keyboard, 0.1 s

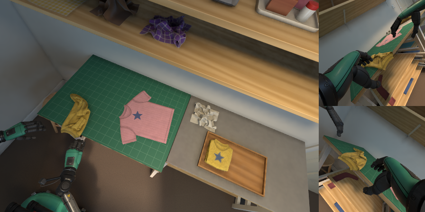R -354 939 210, -2 83 56, -2 -56 83, 72, tips 15 3 125, 21 90 126, 4 90 125, -12 90 122, -27 89 109. L -584 932 293, 47 84 27, -71 54 -44, 71, tips 15 -4 125, 21 -91 125, 4 -90 125, -12 -90 121, -28 -92 108. Base. Camera 1007, 10 87 48, 99 -12 0

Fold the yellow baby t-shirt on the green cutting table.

R> a3 f5 w6 i2 x6 thumb 0 2 0 L> d4 f4 w2 i1 q1 l2 x5 thumb 0 -2 0
